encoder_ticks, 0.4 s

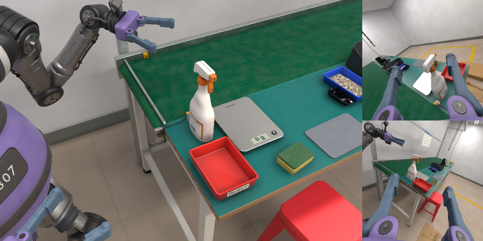R joints 15 28 -17 130 -94 54 -34, 404 -53 297, 26 96 -7, 97 -25 1, 100. L joints -22 18 65 143 -101 59 -28, 342 468 332, 100 -7 -7, -8 -99 -13, 100. Torso joints 222. Camera 655 -241 766, -25 67 -70, 94 33 -2
2223,2370,1853,3523,984,2660,1661,100,1797,2257,2783,3677,901,2720,1730,100,222

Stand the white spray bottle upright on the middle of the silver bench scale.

2222,2370,1853,3524,984,2660,1662,100,1792,2253,2780,3658,923,2720,1699,100,222
